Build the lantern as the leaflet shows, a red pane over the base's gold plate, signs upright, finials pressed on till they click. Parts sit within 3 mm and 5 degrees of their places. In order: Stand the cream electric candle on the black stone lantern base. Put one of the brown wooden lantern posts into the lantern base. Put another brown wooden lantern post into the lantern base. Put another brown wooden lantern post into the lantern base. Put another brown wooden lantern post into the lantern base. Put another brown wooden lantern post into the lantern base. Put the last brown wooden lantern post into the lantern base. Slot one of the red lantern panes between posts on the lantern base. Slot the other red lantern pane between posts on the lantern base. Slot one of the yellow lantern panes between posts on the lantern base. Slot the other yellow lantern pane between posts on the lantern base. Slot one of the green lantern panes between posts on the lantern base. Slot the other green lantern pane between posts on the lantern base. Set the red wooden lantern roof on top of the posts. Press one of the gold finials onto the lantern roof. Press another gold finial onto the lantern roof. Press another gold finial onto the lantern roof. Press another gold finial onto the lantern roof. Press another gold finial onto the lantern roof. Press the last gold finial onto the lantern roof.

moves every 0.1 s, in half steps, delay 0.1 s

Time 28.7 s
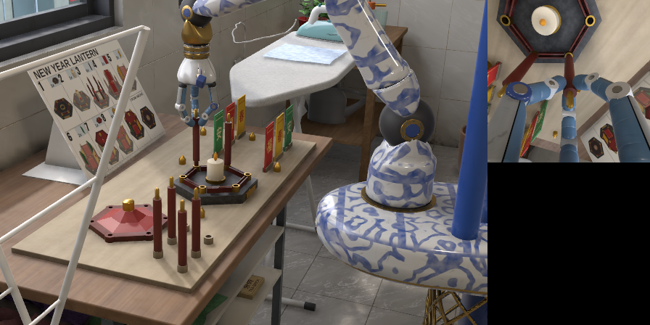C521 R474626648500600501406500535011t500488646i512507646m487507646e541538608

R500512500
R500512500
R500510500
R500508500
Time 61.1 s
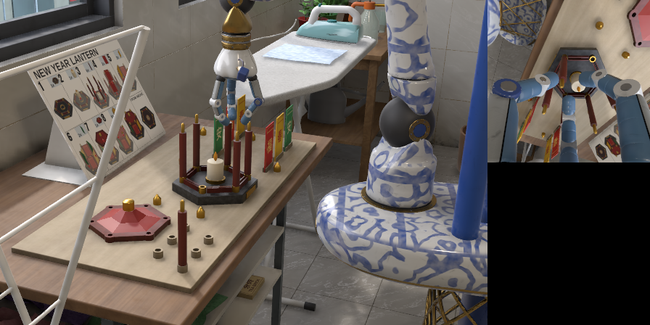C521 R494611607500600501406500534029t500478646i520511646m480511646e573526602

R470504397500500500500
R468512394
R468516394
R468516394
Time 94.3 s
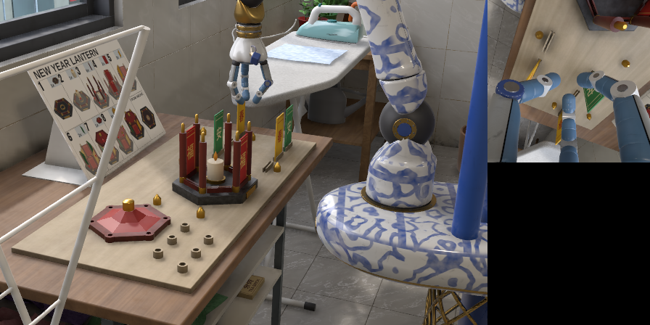C521 R508619674501600501406501534024t500480646i517510647m483510647e561530617

R572532565
R565534559502500501500
R545530539
R525522521
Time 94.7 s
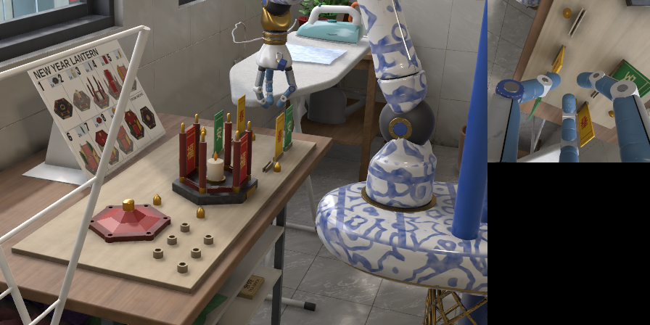C521 R523626687500600500406500534024t500480646i517510647m483510647e561531622

R508512508
hold
hold
hold
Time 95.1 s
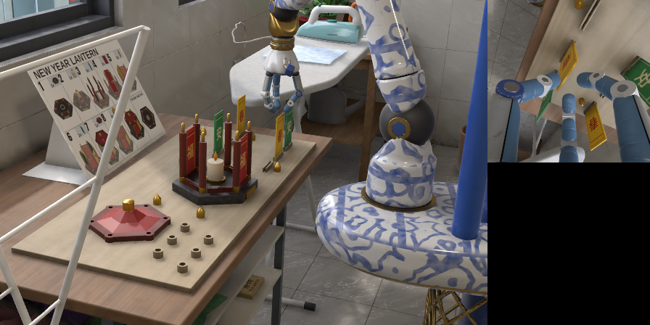C521 R525628688500600501406500534024t500480646i517510647m483510647e561531623

R500508500
R500520500t500502500i498498500m502499500
R500528500500502500500t500504500i496497500m504497500
R500530500
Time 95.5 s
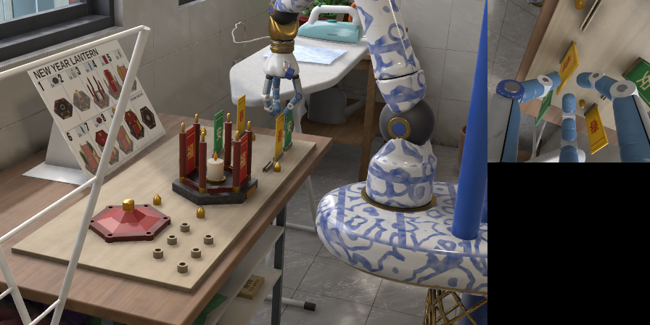C521 R525631688500600501406500534022t500481646i516509647m484510647e560531623

R501524498t500504500i495498500m504497500
R501516498t500504501i495498500m505498500
R500508500t500504501i495498500m505498500
Rt500505500i495497500m505498500
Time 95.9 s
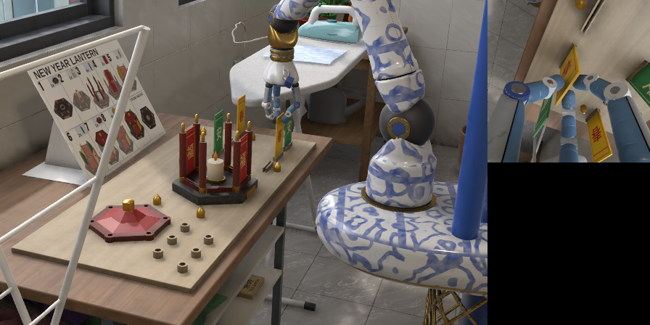C521 R525636688500600501406500535009t500487647i510506647m490506647e558532625

Rt500506500i495497500m505497500
Rt500502500i495497500m505497500
Rt500502498i497498498m502498498
Rt500506496i494495495m506496495
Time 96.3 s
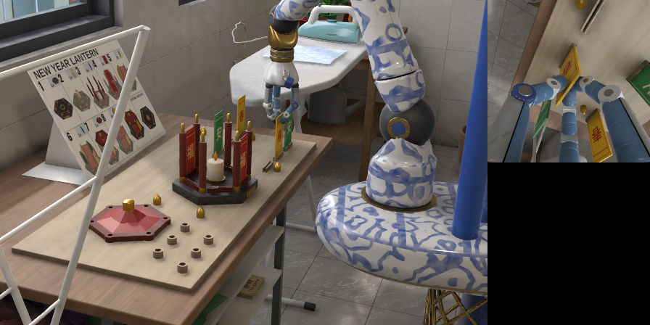C521 R525636688500600501406500535003t500488648i507505648m493505648e558532625

Rt500509495i492494494m508494494
hold
R500496500m507495496
R500476500t500507497
R499450498500498500500
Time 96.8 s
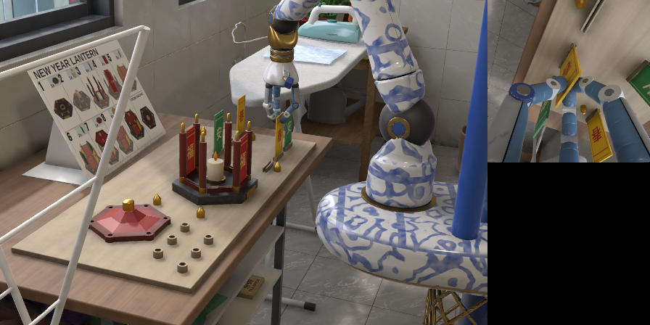C521 R525635688500600501406500535001t500490646i506504646m493504646e559532624

R491422487500488500500
R483406477501478498500
R469406461501472498500
R459412445499470498500
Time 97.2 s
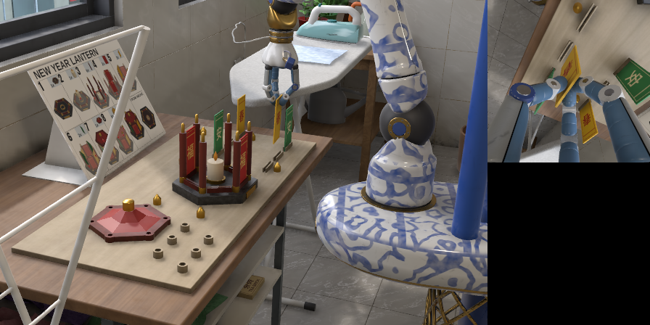C521 R522618685500600502403500525001t500490647i506504646m493504646e566529618

R449422435499470498500
R444430429499470498500
R442440424499470498500
R440446424498472499500
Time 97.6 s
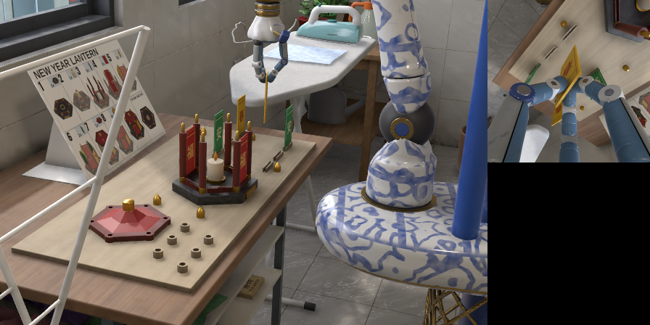C521 R512603671501600502400501504001t500490647i506504646m493504646e569527613

R437448419498472499500
R437452419498472499500
R435460416499470498500
R433470416499470498500
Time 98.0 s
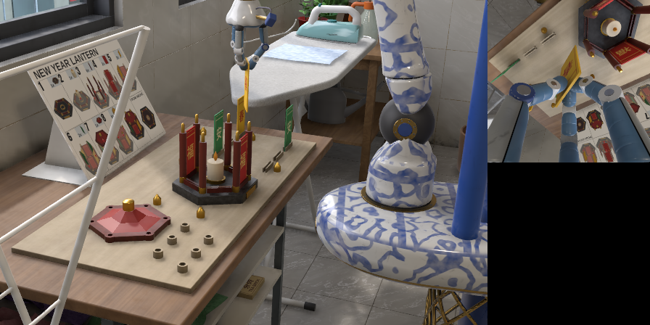C521 R499592654502600502401502483001t500490647i506504646m493504646e567527610

R432486414498470499500
R433504416498472499500
R438532421498472499500
R444560431500472500500
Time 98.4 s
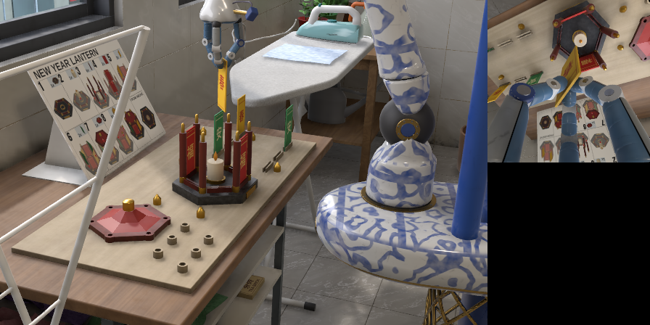C521 R485590636503600502407504463001t500490647i506504646m494504646e559529608

R460586448500470500500e467512485
R474598466498472499500
R482602481498472499500
R490594491498476501500
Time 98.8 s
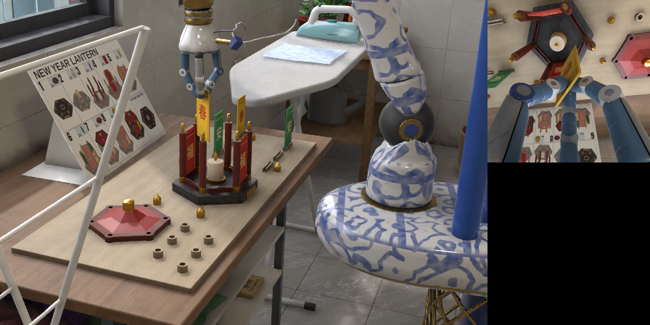C521 R477609626504600502417505444001t500490647i506504646m494504646e552532606

R497568495499484502500
R501540498499492502500
R502518501
hold
